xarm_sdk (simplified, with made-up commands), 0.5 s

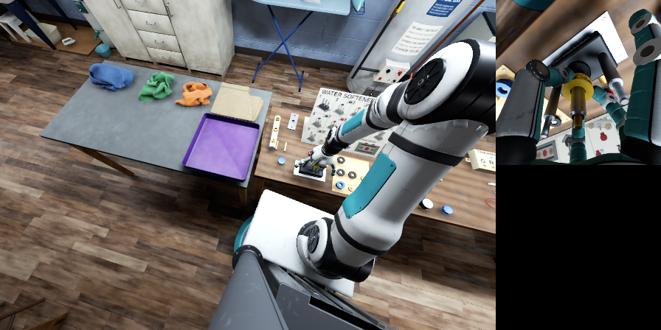R 441 25 889, 0 0 -100, 99 14 0, 32, tips 0 -22 145, 89 -29 145, 14 20 145, -15 21 146, -89 -29 145. Base. Camera -3 209 1674, 37 15 -92, 38 -93 0
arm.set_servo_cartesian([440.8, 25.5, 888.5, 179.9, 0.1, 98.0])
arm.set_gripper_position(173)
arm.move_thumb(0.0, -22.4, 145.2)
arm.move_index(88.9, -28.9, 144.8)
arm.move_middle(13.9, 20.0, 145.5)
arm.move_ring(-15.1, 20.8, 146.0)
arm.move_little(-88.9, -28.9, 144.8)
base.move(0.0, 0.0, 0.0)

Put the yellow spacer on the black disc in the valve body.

arm.set_servo_cartesian([440.4, 25.9, 859.6, 179.7, 0.2, 98.0])
arm.set_gripper_position(96)
arm.move_thumb(0.0, -0.4, 132.2)
arm.move_index(89.6, -29.0, 144.9)
arm.move_middle(-2.1, 4.0, 133.5)
arm.move_ring(2.0, 0.8, 131.0)
arm.move_little(-89.6, -29.0, 144.9)
base.move(0.0, -0.1, 0.0)
